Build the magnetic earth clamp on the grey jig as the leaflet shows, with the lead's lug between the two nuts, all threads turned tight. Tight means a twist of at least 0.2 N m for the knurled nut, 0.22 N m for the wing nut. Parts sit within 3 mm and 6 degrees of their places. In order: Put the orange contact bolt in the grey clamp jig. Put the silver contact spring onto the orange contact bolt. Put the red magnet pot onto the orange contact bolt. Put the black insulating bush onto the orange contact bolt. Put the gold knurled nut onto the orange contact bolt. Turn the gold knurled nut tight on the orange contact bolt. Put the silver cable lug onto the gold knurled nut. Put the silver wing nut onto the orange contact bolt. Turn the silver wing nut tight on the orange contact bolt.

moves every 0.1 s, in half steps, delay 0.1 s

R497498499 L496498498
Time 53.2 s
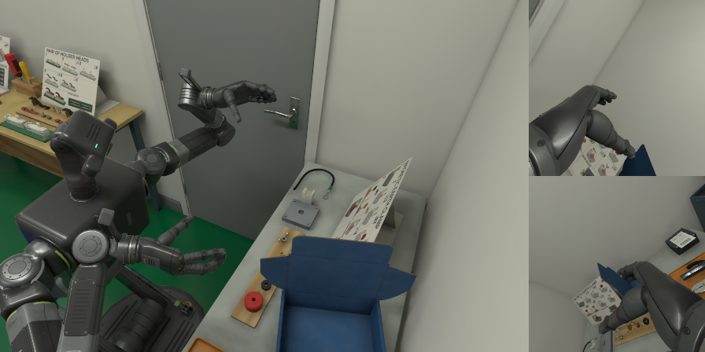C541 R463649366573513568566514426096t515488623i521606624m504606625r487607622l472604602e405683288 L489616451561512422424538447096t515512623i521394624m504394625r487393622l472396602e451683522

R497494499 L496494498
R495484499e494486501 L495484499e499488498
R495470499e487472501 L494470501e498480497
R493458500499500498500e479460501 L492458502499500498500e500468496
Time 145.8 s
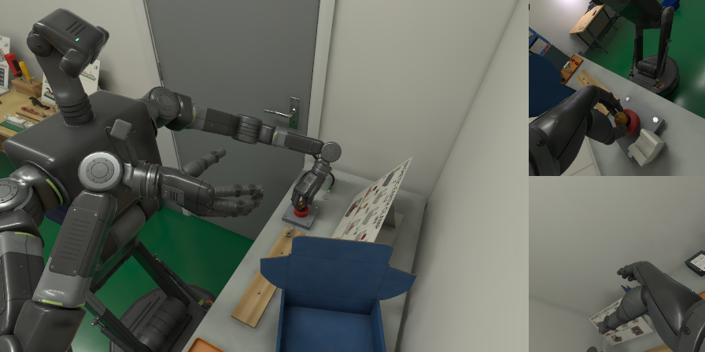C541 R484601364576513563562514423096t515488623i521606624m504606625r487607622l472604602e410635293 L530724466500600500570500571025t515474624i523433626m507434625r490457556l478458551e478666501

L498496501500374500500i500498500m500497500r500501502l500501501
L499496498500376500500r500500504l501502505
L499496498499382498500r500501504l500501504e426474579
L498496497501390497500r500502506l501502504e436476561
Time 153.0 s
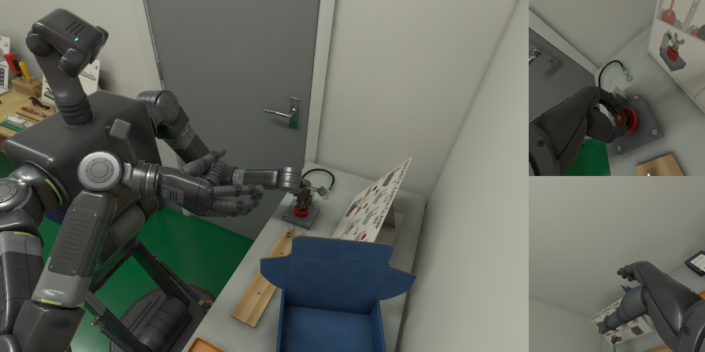C541 R484600364576513563562514423096t515488623i521606624m504606625r487607622l472604602e410635293 L529724465500600500458500409021t515472625i524435625m507436626r490460566l479461559e450699475

L498498501500540500500i499507499m500506498r500500497l501500497e483498547
L497498502500570500500t500490497i499507498r500500497l501499497
L497498502500594500500
L498498501498608501500r500500497l500500498
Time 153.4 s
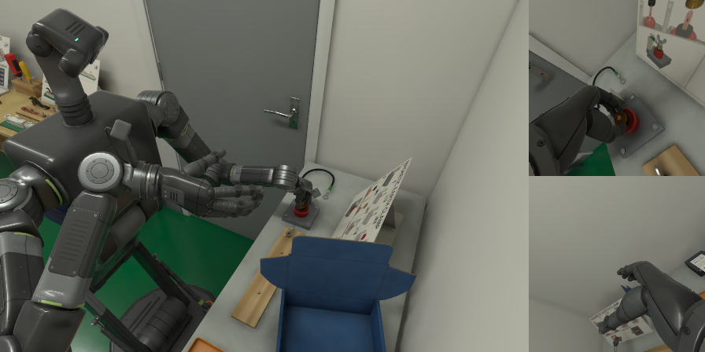C541 R484601363576513563562514423096t515488623i521606624m504606625r487607622l472604602e410635293 L529725465499600501437500422019t516470624i523435626m506437625r490460562l479461555e447699483

L498498501498614501500l500500498e468456623
L498498501497612499500r500499497l500500498
L497498499497614499500
L499498498497612499500
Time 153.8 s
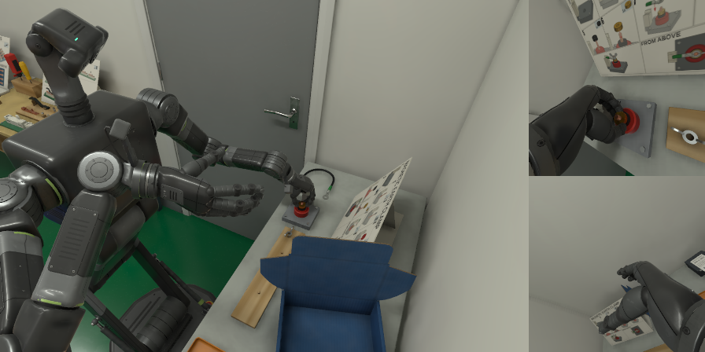C541 R484600364576513563562514423096t515488623i521606624m504606625r487607622l472604602e410635293 L529725466499600501401499486019t516471624i523435625m506437625r490460559l479460553e441691505

L499498498498612501500t499490497r500499498l500499499
L499498498498608501500
L497498499498604501500
L497498499497600499500m500504499r499499499l500499499
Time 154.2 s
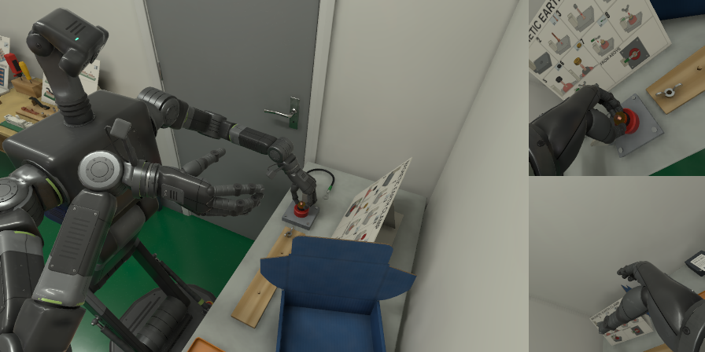C541 R484600364576513563562514423096t515488623i521606624m504606625r487607622l472604602e410635293 L529725466499600501418499558019t515471624i523435625m506437625r490458557l479459551e446674523

L497498499498600501500
L499498498498604501500
L499498498498610501500
L498498497498612501500
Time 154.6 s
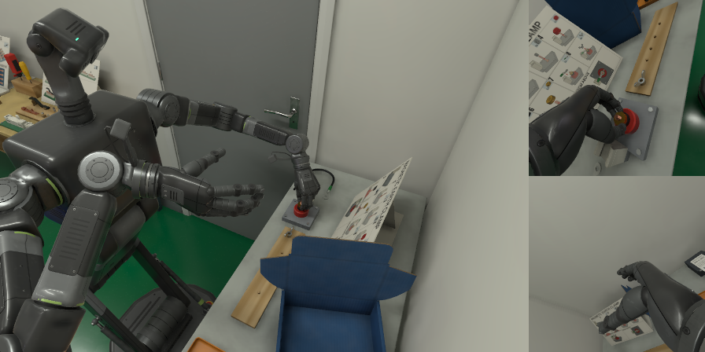C541 R484600364576513563562514423096t515488623i521606624m504606625r487607622l472604602e409635292 L529725466500600501473499596019t515471624i523435625m506438625r490458556l478458551e457668521

L496498498498616501500
L496498498498614501500
L497498499500614500500
L497498499500606500500t499493498i500503499m500502499
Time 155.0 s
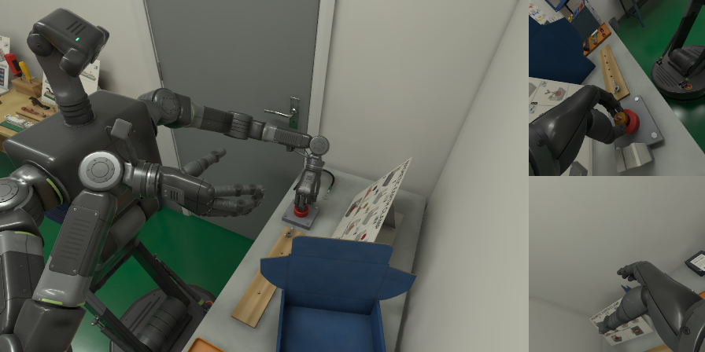C541 R485601364576514563562514423096t515488623i521606624m504606625r487607622l472604602e410635292 L530725466500600500547501588019t515471624i523436625m506438625r490458556l478458551e472668507

L497498499502582499500t500499500i500501500m500501500
L497498499502544499500t500501500i500499500m500499500
L496498500502494499500t500501500i500498500m500498500
L497498502503448501500t500502500i500498500m500497500e477504537
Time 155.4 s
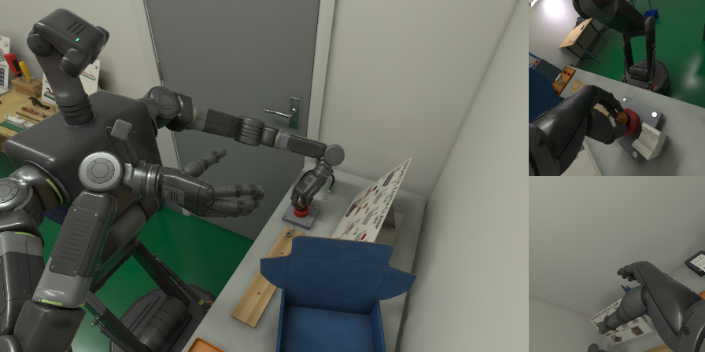C541 R485601363576513563562514423096t515488623i521606624m504606625r487607622l472604602e410635292 L530725465500600499586500550021t515472624i524435625m506438625r490458556l478458551e481666495

L497500502502408499500t500502500i500497500m500497500
L498498501500386500500t500503500i500497500m500497500
L498496501500376500500
L498496501500374500500t500501500m500496500r500501502l500501502
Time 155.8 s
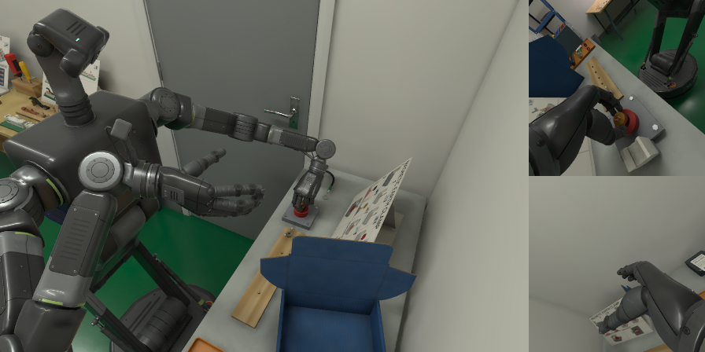C541 R484601364576513563562514423096t515488623i521606624m504606625r487607622l472604602e410635293 L529725466500600501551500586027t515475624i524432625m506434625r490458556l478458551e473668506

L497496499499378498500i500499500r500501504l500501503
L499494498501382497500r501503505l501502506
L498494497501392497500r500501506l500500504e436484554
L497496495498400497500l500500502e436524521
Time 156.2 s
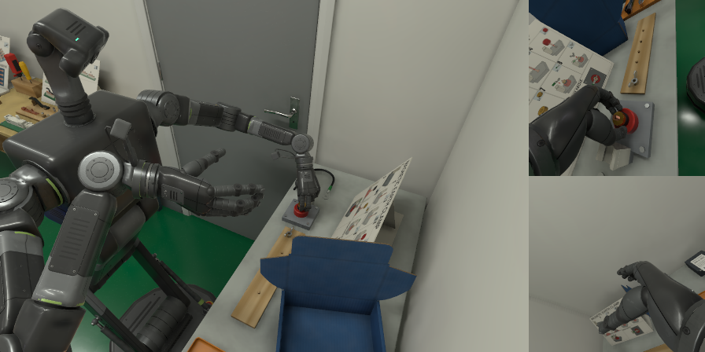C541 R484600364576513563562514423096t515488623i521606624m504606625r487607622l472604602e410635292 L529725466499600501471498596031t515476624i524430625m506430625r490459560l478460554e457666522

L498498497498402497500r500499503l500500502e437554495
L499498498499402498500r500500502
L500496500500400500500r500500502e457574458
L499498498502392499500l501500501
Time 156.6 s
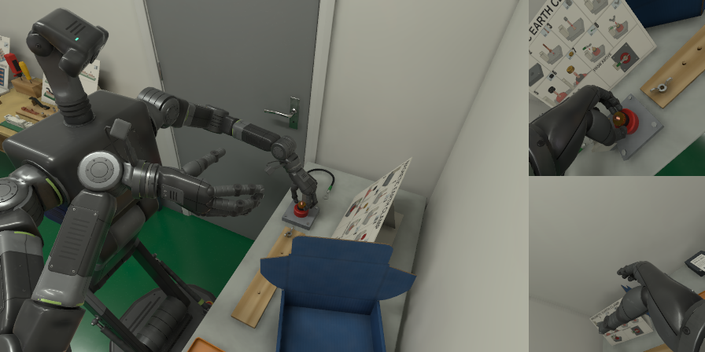C541 R484600364576513563562514423096t515488623i521606624m504606625r487607622l472604602e410635292 L529725466499600500423499564031t515476624i524430625m506430625r490460564l478460557e446673523

L499498498503382501500r500500501
L501496497502376499500l501500501
L501498497502374499500
L500500496503372501500l500501501
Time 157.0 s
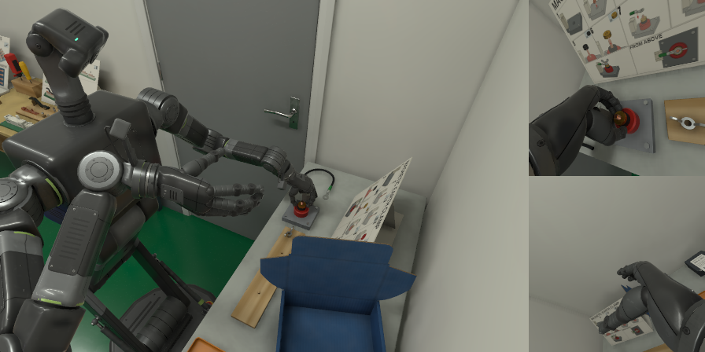C541 R484600364576513563562514423096t515488623i521606624m504606625r487607622l472604602e410635293 L529725466500600499401500484031t515476624i524430625m506430625r490460566l479460559e441690507

L497498495501376502500t500499500i500502500m500501500
L497496495501398502500t500496500i500505500m500504500
L497498495501428502500e539502424
L498498497502462503500t500496500i500505500m500504500
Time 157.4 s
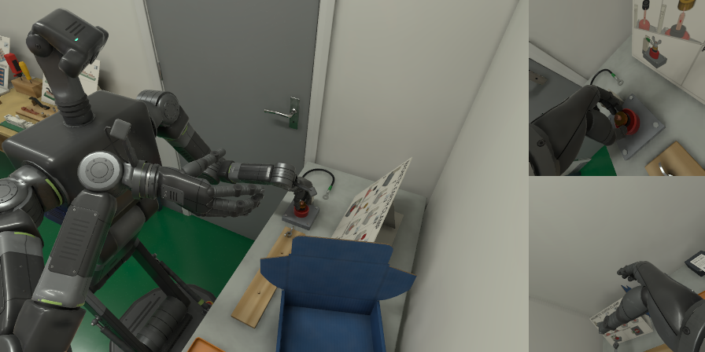C541 R484601363576513563562514423096t515488623i521606624m504606625r487607622l472604602e410635293 L529725466501600499443500418028t515475624i524432625m506432625r490460566l479461560e448699482

Lt500497500i500505500m500504500
L497498499501498502500t500499500i500499500m500504500
Li500501500m501500500
Lt501494499i499504499m500501499r500500499l500500499
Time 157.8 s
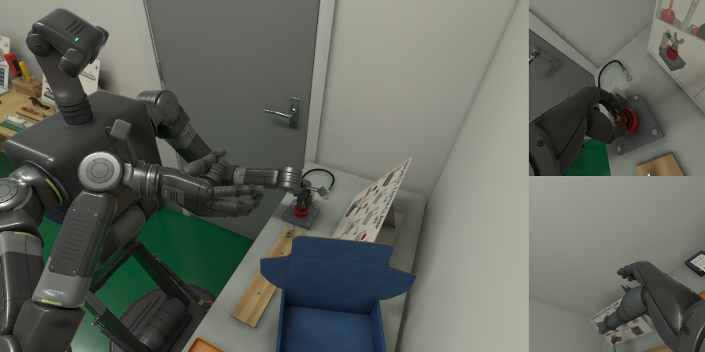C541 R484601363576513563562514423096t515488623i521606624m504606625r487607622l472604602e410635293 L529725466500600500458500409022t515473624i524436626m506436625r490460566l479461560e451699477

L497500499500510500500r500500497l501500497
L497500499500530500500t501493499i499505499m500503499
L498498501500556500500t500494498r500500497l501499497
L498498501500584500500r500500497
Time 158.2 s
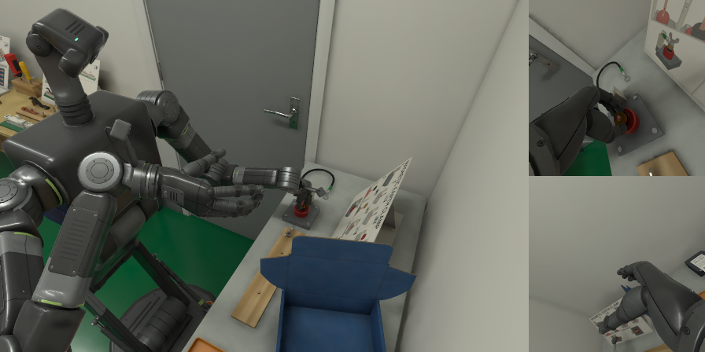C541 R484601363576513563562514423096t515488623i521606624m504606625r487607622l472604602e410635293 L529725465500600500451500413021t516471624i524436626m506435625r490460564l479461557e450699479

L498500501500604500500t499494498i499505498r500500497l500500498e460476614
L498498501497612499500t499492498i499506498m500503499r500500497l500500498
L498498501497614499500t499491498m500504499r500500497l500500498
L497498499497614499500l500499498
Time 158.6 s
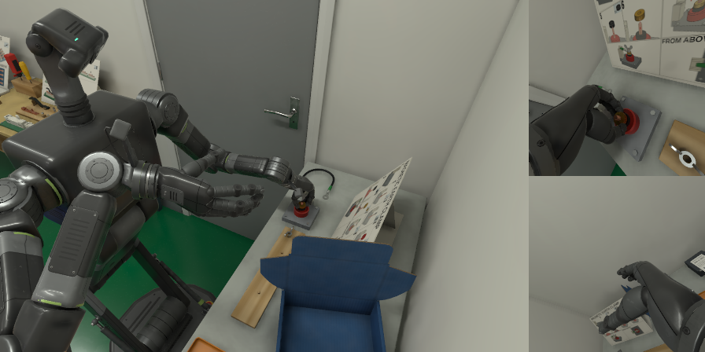C541 R484601364576513563562514423096t515488623i521606624m504606625r487607622l472604602e410635293 L529725466499600501408500460020t516471624i524436625m506435625r490460560l479460554e443694499

L497498499498614501500m500504498r500499498l500499498
L497498499498614501500t500491498m500505498
L499498498498610501500
L499498498497604499500r500499499l500499499
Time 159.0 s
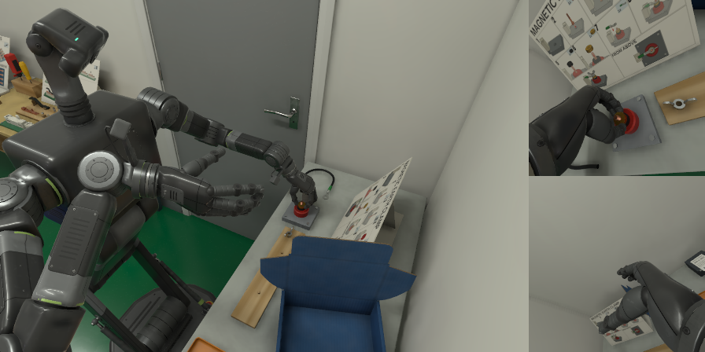C541 R484600364576513563562514423096t515488623i521606624m504606625r487607622l472604602e410635293 L529725466499600501406499535020t515471624i524436625m506435625r490459558l478459552e443679519

L500498500497598499500
L498498501497596499500
L498498501498596501500t500492498m500504499r499499499
L499498498498602501500t500495499i500504499m500503499
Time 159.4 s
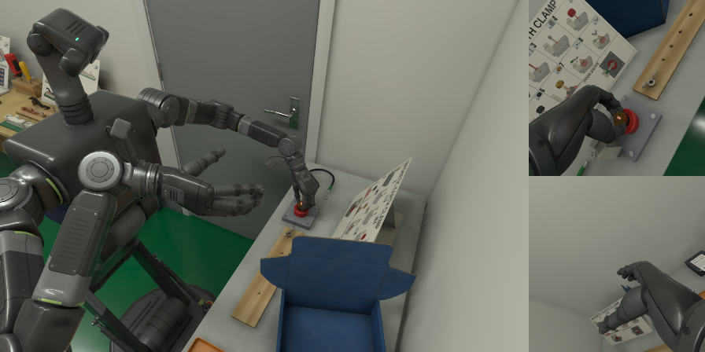C541 R484600364576513563562514423096t515488623i521606624m504606625r487607622l472604602e410635292 L529725466500600501449499586020t515471624i524436625m506435625r490459557l478458551e453666525

L498498497498610501500r500499499
L498498497497612499500t499494499r500499500
L498498497500614500500t500492498m500504499
L498498497500616500500t500491498i499504499
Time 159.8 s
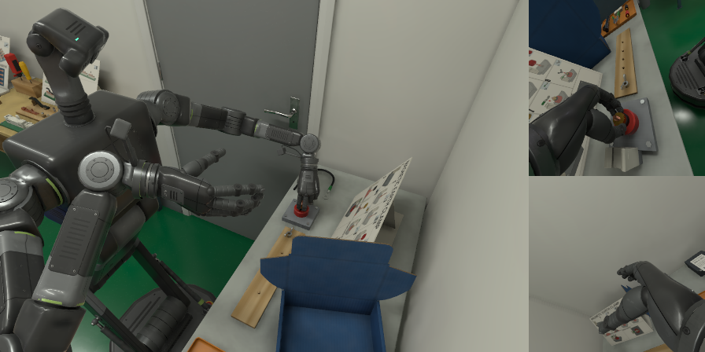C541 R484600364576514563562514423096t515488623i521606624m504606625r487607622l472604602e410635293 L529725466499600500518500598020t515471624i524437625m506435625r490458556l478458551e466668514

L498498497500614500500i499503499
L498498497500596500500t499496499i500501500m500502499
L499498498502570499500t499500500i500499500m500499500
L499498498502524499500t499501500i500499500m500498500
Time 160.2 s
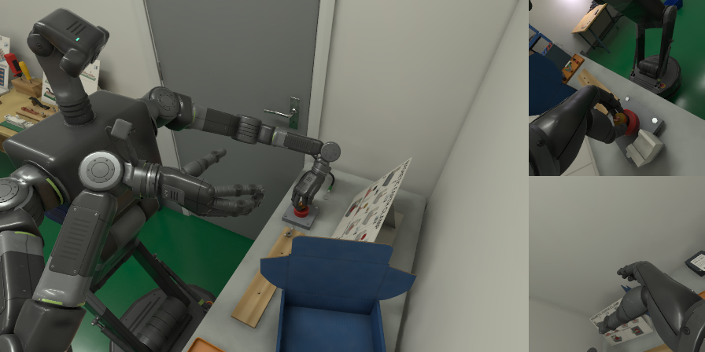C541 R485601364576514563562514423096t515488623i521606624m504606625r487607622l472604602e410635292 L529725466499600499579501561020t517472624i524437625m506436625r490457556l478458551e480666498

L497498499502476499500t498502500i500498500m500497500e491500517
L497500499502430499500t498502500i500498500m500497500
L496500500502398499500t499503500i500496500m500496500
L497500502500380500500m500498500
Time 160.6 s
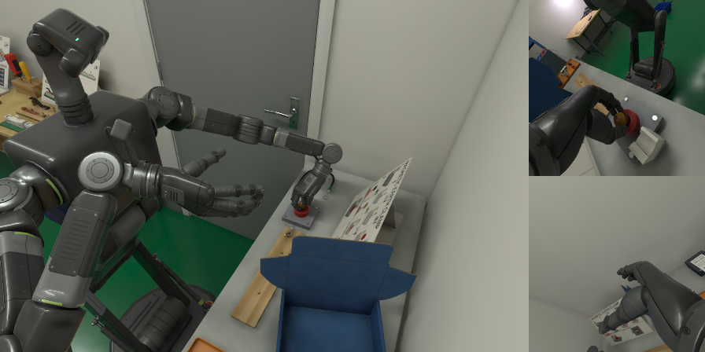C541 R484600363576513563562514423096t515488623i521606624m504606625r487607622l472604602e410635293 L530725465500600500575500566025t516474624i524435625m506433625r490457556l478458551e479666499

L498496501500374500500
L498496501499376498500i500498500r500501502l500501501e416488594
L499496498501380497500i500498500m500499500l500501504
L499496498501386497500i500498500r500502506l500501503
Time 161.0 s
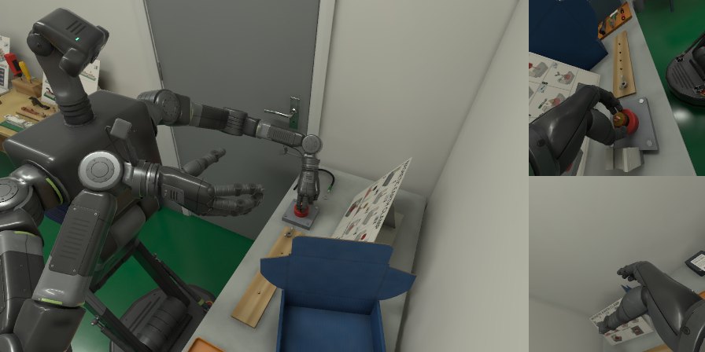C541 R484600364576513563562514423096t515488623i521606624m504606625r487607622l472604602e410635292 L529725466499600501503499600030t516476624i524432625m506431625r490458557l478459551e463667517

L498494497499394498500t499500500r500501504l501501505e439496543
L497496495499402498500e431550506
L498498497499402498500r500500502l500500503e428588475
L500498500501400497500r500500502l500500502e439592455
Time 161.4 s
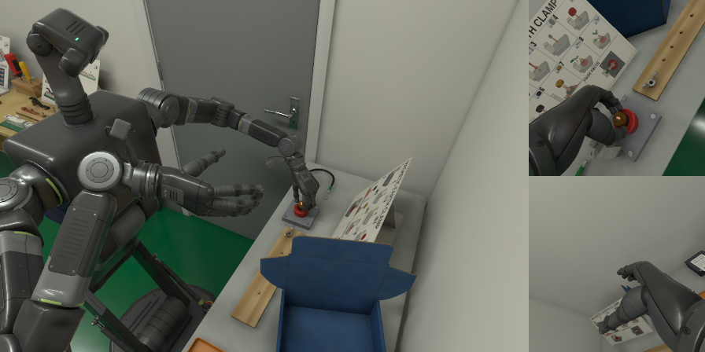C541 R484601364576513563562514423096t515488623i521606624m504606625r487607622l472604602e409635292 L529725466499600500442499581032t515477625i524430625m506430625r490459562l478460556e451667525

L501496502502394499500r500500502
L500498500502384499500r500500502
L500498500502376499500r500500502l501500501
L499498498503372501500
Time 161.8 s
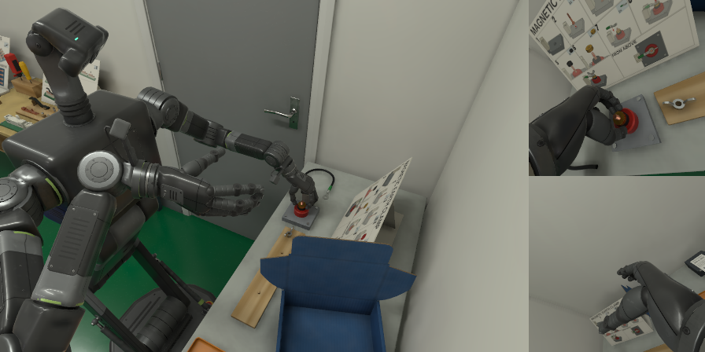C541 R484600364576513563562514423096t515488623i521606624m504606625r487607622l472604602e410635292 L529725466499600499401499516032t515477624i524430625m506430625r490459564l478460559e441685514

L500496496503372501500l500501501
L500498496503372501500
L500496496503386501500t500494500i500505500m500504500
L497496495504414502500
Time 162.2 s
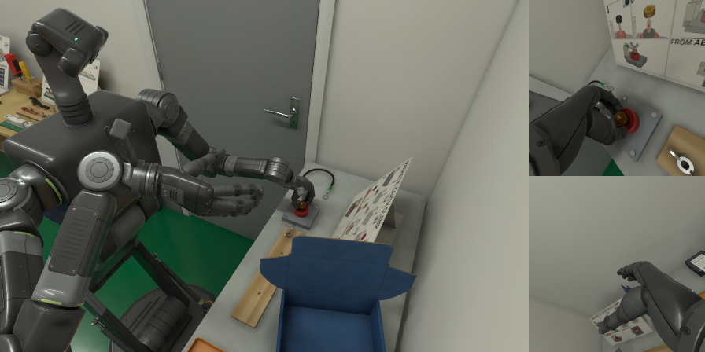C541 R484600364576513563562514423096t515488623i521606624m504606625r487607622l472604602e410635293 L529725466500600499424499435032t515477624i524430625m506430625r490459566l478461560e444698489

L497498495504446502500t500495500i500505500m500504500
L496498498503474501500t500495500i500505500m500504500
L497498499t501500500i499500500m500504500
Lt501499499i499502499m500499500
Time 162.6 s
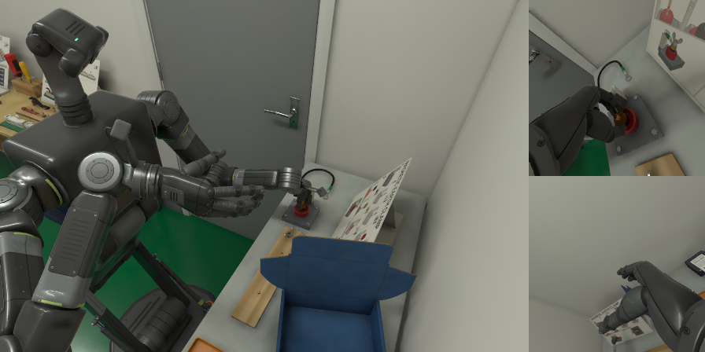C541 R484601363576513563562514423096t515488623i521606624m504606625r487607622l472604602e410635293 L529725465500600500458500409022t514471625i524434626m506434625r490459566l478461560e450699475

Lt501494498i499504499m500501499l501500499
L497498499500504500500t500490498i499506499m500502499r500500497l501500497
L499498498500520500500t500492498m500503499
L498498501500544500500r500500497l501500497e483498550
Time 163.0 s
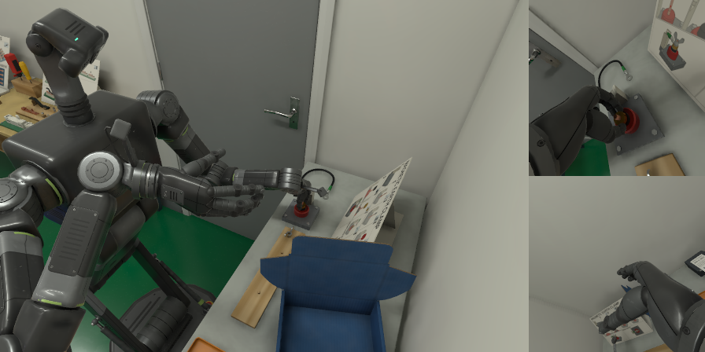C541 R484601363576513563562514423096t515488623i521606624m504606625r487607622l472604602e410635293 L529725465500600500458500409020t515470624i524434626m506435625r490459565l479461559e450699475

L498498501498574501500r500500497l501499497
L497498502498600501500m500503499
L498498501498612501500t501492498r500500497l500500498e461468623
L498498501499616498500t500491498i499507498m500504499l500500498
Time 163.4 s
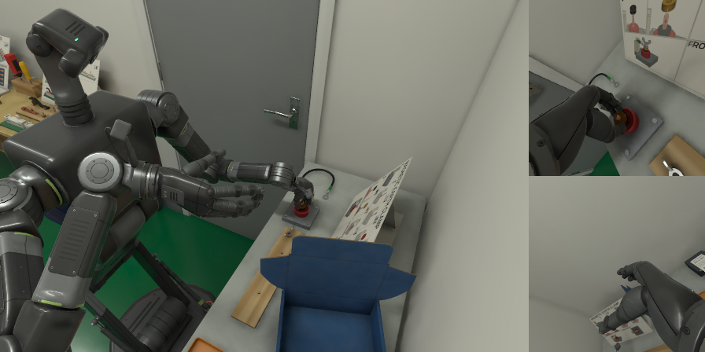C541 R484601363576513563562514423096t515488623i521606624m504606625r487607622l472604602e410635293 L529725466499600500423500437020t515470624i524434626m506435625r490459561l479460555e444698488

L497498499497616499500t500490498r500499497l500500498
L499498498498616501500l500499498
L499498498498614501500i499508498m500505498r500499498
L498498497498612501500t499490497l500499499
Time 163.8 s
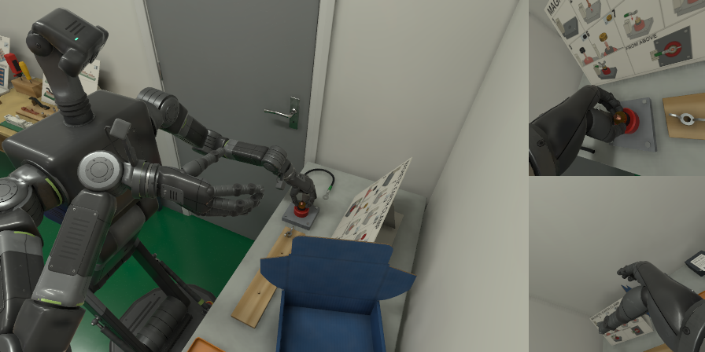C541 R484600364576513563562514423096t515488623i521606624m504606625r487607622l472604602e410635293 L529725466499600501401499510020t515470624i524434626m506435625r490459558l479460552e441686512

L496498498497590499500r499499499l500499499
L499498498497566499500
L498498497497538499500
hold
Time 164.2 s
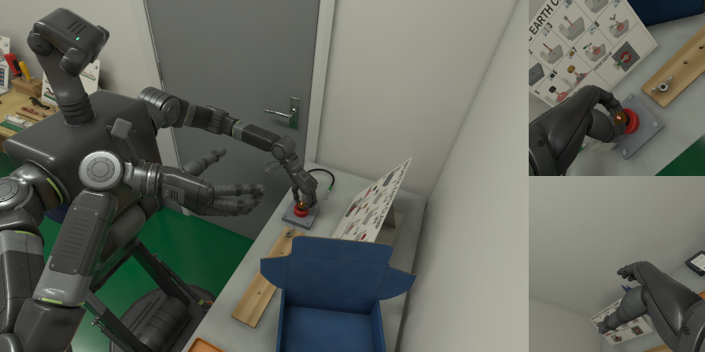C541 R485601364576514563562514423096t515488623i521606624m504606625r487607622l472604602e409635292 L530725466500600501425499566020t515470624i524435626m506435625r490458557l478459551e447671524

Lt500490497i500505498m500504498r500499499l500499500
L497496499t501489497i500506498
hold
Lt502482495i498509498m500508497r500500501l501501501
Lt504471488i497514495m500514494
